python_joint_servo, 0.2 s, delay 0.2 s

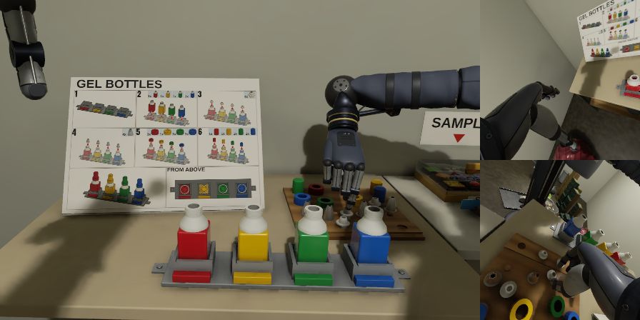R joints 76 58 -83 78 119 -94 -105, 482 -334 52, -1 -1 -100, -56 83 0, 14, tips 15 27 124, 15 67 125, 6 44 75, -10 40 66, -22 39 60. L joints 101 53 -67 110 76 -97 53, 523 226 323, 0 0 -100, -100 0 0, 96, tips 15 12 123, 21 -106 124, 4 -106 125, -13 -107 122, -28 -104 102. Torso joints 586. Base. Camera 201 323 351, 62 -72 -31, -75 -66 2
right.servo_j([1.329, 1.015, -1.447, 1.356, 2.084, -1.640, -1.832])
right.gripper.move(0.014)
right.move_thumb(0.015, 0.027, 0.124)
right.move_index(0.015, 0.067, 0.125)
right.move_middle(0.006, 0.044, 0.075)
right.move_ring(-0.010, 0.040, 0.066)
right.move_little(-0.022, 0.039, 0.060)
left.servo_j([1.760, 0.927, -1.172, 1.928, 1.327, -1.685, 0.933])
left.gripper.move(0.096)
left.move_thumb(0.015, 0.012, 0.123)
left.move_index(0.021, -0.106, 0.124)
left.move_middle(0.004, -0.106, 0.125)
left.move_ring(-0.013, -0.107, 0.122)
left.move_little(-0.028, -0.104, 0.102)
torso.move(0.586)
base.move(0.000, 0.000, 0.000)

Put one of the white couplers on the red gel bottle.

right.servo_j([1.305, 1.006, -1.463, 1.340, 2.078, -1.609, -1.859])
right.move_middle(0.006, 0.043, 0.075)
right.move_ring(-0.011, 0.040, 0.066)
right.move_little(-0.021, 0.040, 0.060)
